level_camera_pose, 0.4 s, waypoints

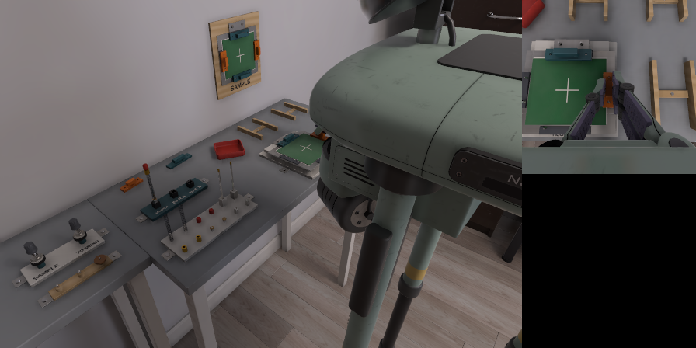R 173 505 952, -43 82 38, 66 0 75, 11. Base. Camera 567, -2 58 82, 100 3 0
R543626488457582538566500575011 B500500500

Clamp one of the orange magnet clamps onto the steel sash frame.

R543626488457582538567501574028
